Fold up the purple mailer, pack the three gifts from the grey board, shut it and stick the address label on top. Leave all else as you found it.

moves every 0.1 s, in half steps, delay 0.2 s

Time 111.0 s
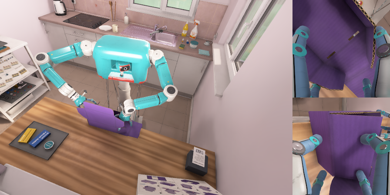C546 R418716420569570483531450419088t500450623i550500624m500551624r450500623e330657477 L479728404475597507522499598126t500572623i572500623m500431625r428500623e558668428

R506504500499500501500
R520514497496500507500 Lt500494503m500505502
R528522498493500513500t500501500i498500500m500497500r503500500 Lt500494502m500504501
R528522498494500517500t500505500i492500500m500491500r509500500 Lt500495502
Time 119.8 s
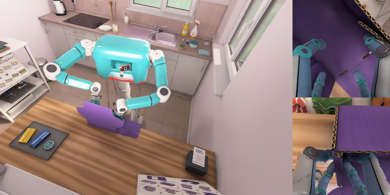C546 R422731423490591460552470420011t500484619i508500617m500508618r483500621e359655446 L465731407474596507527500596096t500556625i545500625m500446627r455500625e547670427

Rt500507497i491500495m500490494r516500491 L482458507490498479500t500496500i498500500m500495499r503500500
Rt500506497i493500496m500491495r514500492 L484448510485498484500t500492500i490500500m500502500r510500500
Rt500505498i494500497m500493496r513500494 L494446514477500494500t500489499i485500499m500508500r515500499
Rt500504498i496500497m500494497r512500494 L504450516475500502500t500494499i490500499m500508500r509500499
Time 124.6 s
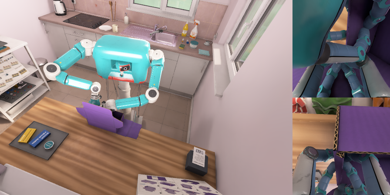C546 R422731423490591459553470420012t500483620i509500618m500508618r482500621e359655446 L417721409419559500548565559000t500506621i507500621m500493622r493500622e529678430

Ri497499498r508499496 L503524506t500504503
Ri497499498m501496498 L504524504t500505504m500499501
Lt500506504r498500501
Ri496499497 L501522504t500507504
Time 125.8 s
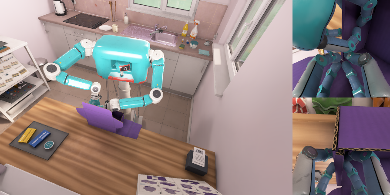C546 R422731423490591460553470420016t500481620i511500618m500511619r480500621e360655446 L425717409419559500547565559013t500516626i510500623m500490623r490500623e536678430

R499496501t500492503i516500504r490500502 L562480507t500500499
R500492503m500514503r494500501 L565484509500500503500t500503500i504500500m500496500r496500500
R503470514t500497501i507500502r497500501e501478496 L583498520500494511500t500511500i511500500m500488500r488500500
R507448524i504500501 L603510534498488518500t500519500i519500500m500481500r481500500
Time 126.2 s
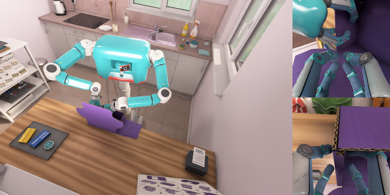C546 R422731423490591460553470420040t500472622i525500621m500525621r471500622e359655446 L439713410419559500547566559013t500514623i513500623m500487623r487500623e550675429

R509438530m500502501 L612510544497486520500t500522500i525500500m500475500r475500500
R511440526503500500500 L612504547497488517500t500526500i527500500m500473500r473500500
R523460498516502496500 L610506541498490507500i520500500m500479500r480500500
R539480468528504492500t500495500i505500500m500505500r495500500 L608512531501494496500t500511499
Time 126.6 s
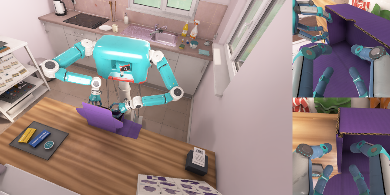C546 R423720427490591460553471420047t500470623i530500623m500530623r469500623e359649446 L462715417413548491533572561056t500535624i534500623m500466624r466500624e573679440

R546488458533504491500t500487500i514500500m500513500r487500500 L603526509511498489500m500495499e564452538
R544488460530502491500 L595538486521500485500e543468530
R544488460530502491500i509500500m500509500 L592546489523500489500e535496542
R546488458533504491500r496500500 L595554503521498499500
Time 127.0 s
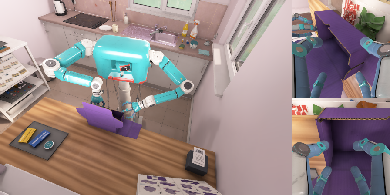C546 R431716422494598479550485415063t500461623i538500623m500537623r462500623e364646443 L485719421415552490534567566087t500550623i549500623m500450623r451500623e593673453

R537512469526502492500 L596564516517496506500
R519548485513500496500 L592570523507496510500
R503574497504500499500 L585576513497494511500
R499582501 L581580497488494514500
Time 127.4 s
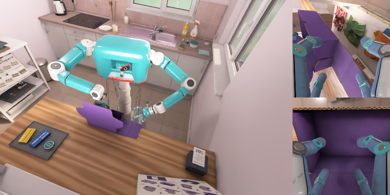C546 R440718414500600500548500412073t500457623i544500623m500543623r457500623e372648439 L506733422415553496532557576087t500550623i550500623m500450623r451500623e601675466

R499570501 L567588491487496521500
R500546500e510524502 L548596492492494530500
R501530501e508512500 L527574496497494528500
R499526501 L510532502
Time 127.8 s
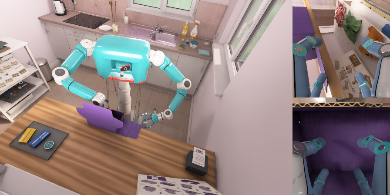C546 R440734414500600501548501412073t500457623i544500623m500543623r456500623e375658440 L523752421409540490521565573087t500550623i550500623m500450623r451500623e600690482

R499522501 L501506501
R499512501 L500498500
R500506503 L500498500500500500500
R500506503
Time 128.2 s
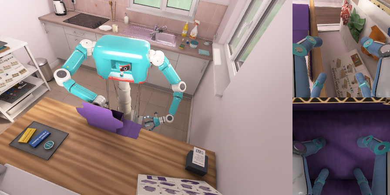C546 R440740414500600500548500412073t500457623i544500623m500543623r456500623e377661440 L525759421406531488513567573087t500550623i550500623m500450623r451500623e592700485

R500508503
R500510503
R500512503i500500501
hold
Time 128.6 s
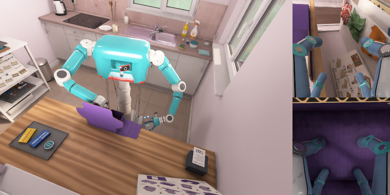C546 R440740414501600500548499412073t500457623i544500622m500543623r456500623e377662440 L525759421406531488513567573087t500550623i550500623m500450623r451500623e592700485

Rm500501501
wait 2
Ri501500502r500500501
hold
L501498499
hold
L500498497
Ri502500501m500502501
hold
